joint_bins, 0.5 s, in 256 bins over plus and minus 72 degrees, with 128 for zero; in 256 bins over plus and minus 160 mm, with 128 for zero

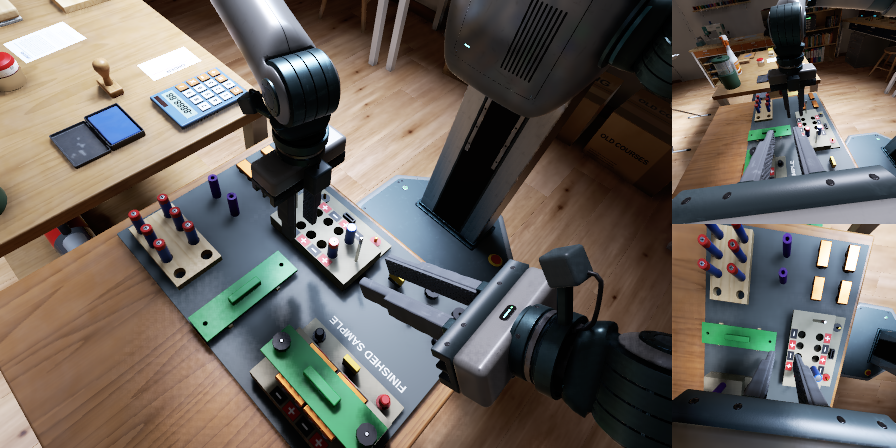R joints 102 18 -105 99 -80 77 -13, 582 -21 124, 0 0 -100, -100 -3 0, 34. L joints 84 57 -78 99 -47 60 -57, 615 169 252, 3 -84 -54, -100 -3 0, 34. Torso joints 580. Camera 825 264 662, -44 -37 -82, -73 68 8

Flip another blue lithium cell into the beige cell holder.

126 138 126 109 129 130 99 67 128 128 128 128 128 128 128 67 127
